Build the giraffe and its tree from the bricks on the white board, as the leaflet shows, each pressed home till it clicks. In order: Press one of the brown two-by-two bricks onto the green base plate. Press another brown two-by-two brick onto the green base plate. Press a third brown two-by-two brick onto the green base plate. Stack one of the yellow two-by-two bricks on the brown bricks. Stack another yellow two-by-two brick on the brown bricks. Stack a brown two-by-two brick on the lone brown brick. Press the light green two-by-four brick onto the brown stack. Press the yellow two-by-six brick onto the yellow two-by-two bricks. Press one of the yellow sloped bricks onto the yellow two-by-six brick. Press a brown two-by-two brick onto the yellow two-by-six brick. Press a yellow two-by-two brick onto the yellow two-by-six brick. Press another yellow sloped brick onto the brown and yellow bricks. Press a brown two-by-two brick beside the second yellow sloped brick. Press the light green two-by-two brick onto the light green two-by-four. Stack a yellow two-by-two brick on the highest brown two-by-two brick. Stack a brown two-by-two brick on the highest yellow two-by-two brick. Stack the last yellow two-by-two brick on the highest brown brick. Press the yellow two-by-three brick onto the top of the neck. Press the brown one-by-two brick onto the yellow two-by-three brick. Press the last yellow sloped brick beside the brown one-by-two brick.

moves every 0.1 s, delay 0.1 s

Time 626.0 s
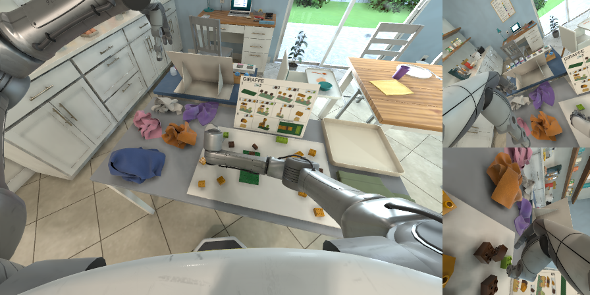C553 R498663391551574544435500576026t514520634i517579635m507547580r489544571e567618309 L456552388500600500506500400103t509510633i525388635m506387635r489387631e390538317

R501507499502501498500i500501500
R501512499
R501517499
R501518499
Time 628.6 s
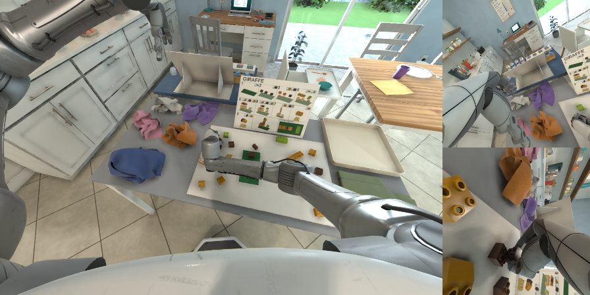C553 R498669390554571545436500577013t515530634i516571635m507547572r489544564e564620308 L456552388500600500506500400103t509510633i525388635m506387635r489387631e389538317

R504484500497502503500t502516496i502483495m500501497r500501498
R507492502494505508500t502518495i502482494e505496504
R511497503491508513500t502520494i503481494m500501499r499501499
R515497505488510517500t502520494
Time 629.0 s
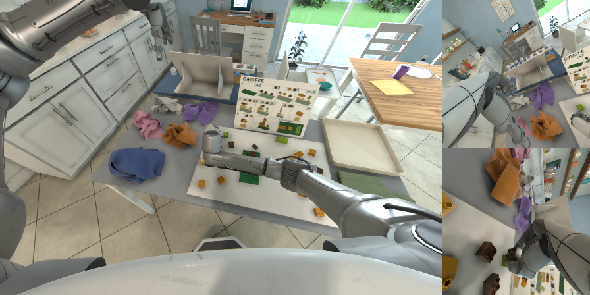C553 R500663390552575541438500579014t515529634i517571635m507548568r489546561e567619309 L456552388500600500506500400103t509510633i525388635m506387635r489387631e389538317

R517497505486511521500t502522493i503479493
R520497506486512524500t503523493i503477492
R523497506486514527500t503524493
R525497506486515530500t503524493
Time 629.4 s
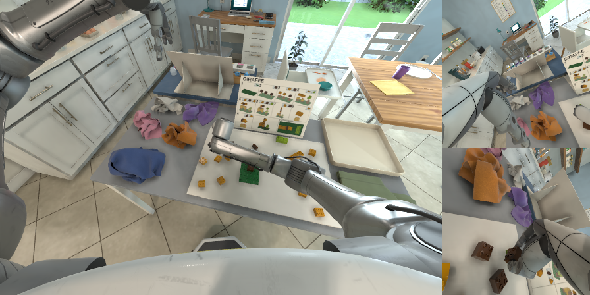C553 R505663392531594517452500588014t515529634i517571635m507548568r489546560e572619308 L456552388500600500506500400103t509510633i525388635m506387635r489387631e389538317

R526499506488515533500t503524492e524506486
R527499506489516534500t503523493
R528500505491516534500t503522493
R526501504494515535500t503522493i503478493
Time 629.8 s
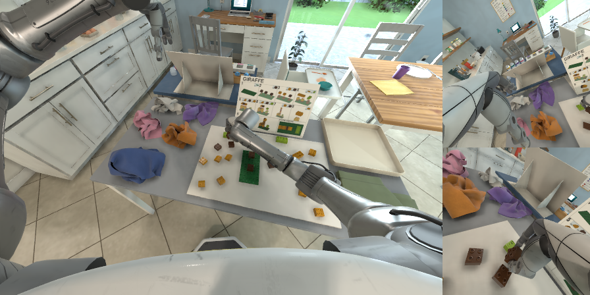C553 R514663394486599496473500596014t515530634i517571635m507548568r488546560e582622301 L456552388500600500506500400103t509510633i525388635m506387635r489387631e389538317

R525501503496515533500t503522493
R523502502497514530500t503522493
R519502501499512527500t502521494
R516502501500511523500t502521494i502479493
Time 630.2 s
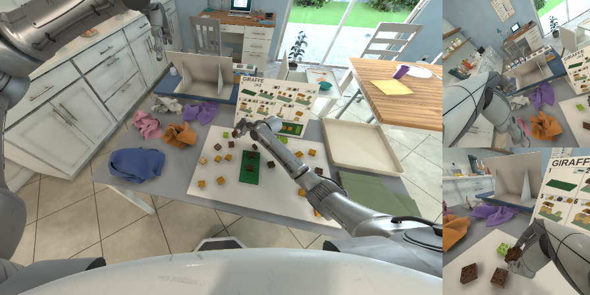C553 R523663396440580497495500600014t515530634i517571635m507548568r488546560e589628290 L456552388500600500506500400103t509510633i525388635m506387635r489387631e389538317

R513502500501509519500t503520494
R509503500501506514500
R505506500501504508500t503520494i503480494
R502510499t502519494
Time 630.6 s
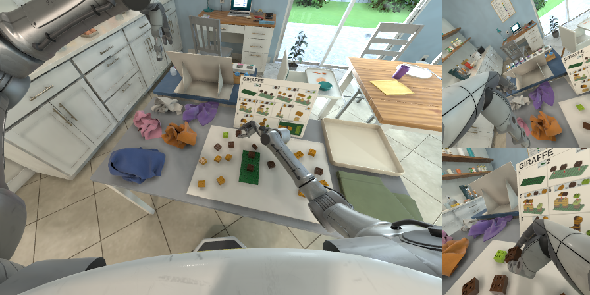C553 R527664397420560506508500600014t515529634i516571635m507548568r488546560e590632283 L456552388500600500506500400103t509510633i525388635m506387635r489387631e389538317

R500515499t502519495i503481494
R499519499t502519495
R500518499
R500514499
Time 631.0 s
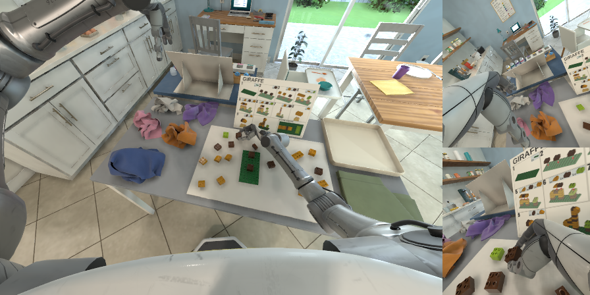C553 R528670397418557508510500600014t515529634i516571635m507548568r488546560e589632283 L456552388500600500506500400103t509510633i525388635m506387635r489387631e389538317

R500507498
R500502498t502519495
Rt502519495
Rt502518495
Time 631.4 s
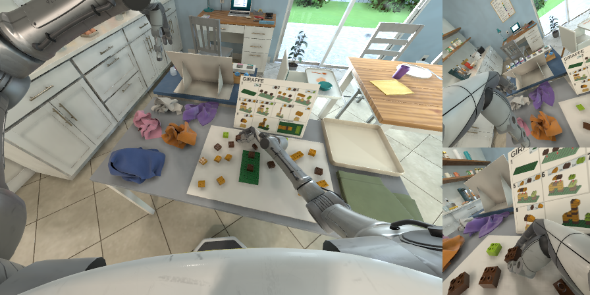C553 R528674397418557508510500600014t515529634i516571635m507548568r488546560e588632283 L456552388500600500506500400103t509510633i525388635m506387635r489387631e389538317

Rt502518495
Rt502518495
R499499499t502519495
Rt502519494
Rt502519494
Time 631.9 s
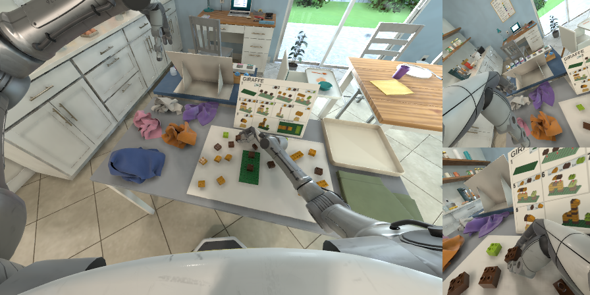C553 R528674397419557508510500600014t515529634i516571635m507548568r488546560e588632283 L456552388500600500506500400103t509510633i525388635m506387635r489387631e389538317

Rt502519494
Rt502520494
R499499499t502521494i503479494
Rt501512497i502488497
Rt500501500i500499500
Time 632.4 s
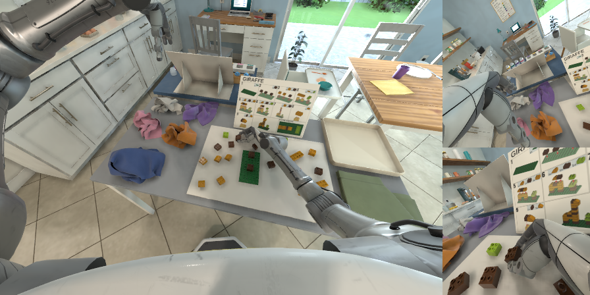C553 R528674397419557508510500600014t515529634i516571635m507548568r488546560e588632283 L456552388500600500506500400103t509510633i525388635m506387635r489387631e389538317

Rt500499500i500501500
hold
Rt500499500i500501500
hold
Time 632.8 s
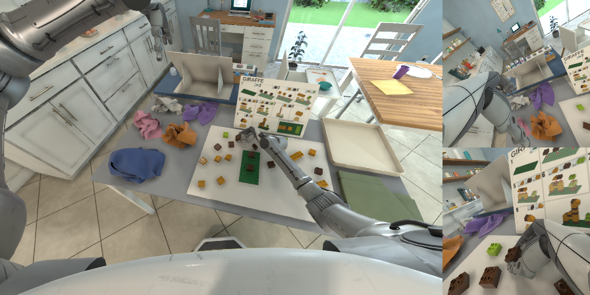C553 R528674397419557508510500600017t515527634i516573636m507548568r488546560e588632283 L456552388500600500506500400103t509510633i525388635m506387635r489387631e389538317

Rt499496500i500504500
Rt499492500i500509500m500499505r500498505
Ri500508500m500498508r501497507
R500499499m500499509r501497507
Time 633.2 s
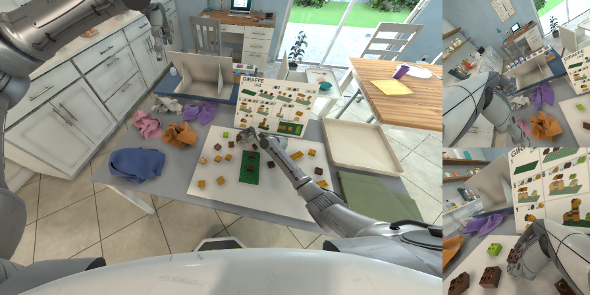C553 R528674397419557508510500600025t514522634i516579636m507547570r489545563e588632283 L456552388500600500506500400103t509510633i525388635m506387635r489387631e389538317

Rm500500507r500499506
Rr500500504
Rm500500503
hold
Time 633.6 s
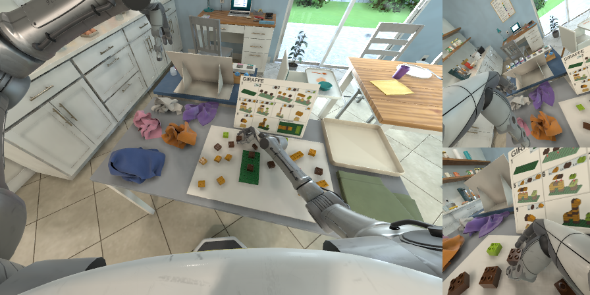C553 R528674397419557508510500600029t513519634i516582636m507547579r489543570e588632283 L456552388500600500506500400103t509510633i525388635m506387635r489387631e389538317

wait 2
R500494499
R500485499
R500478499
R500476499
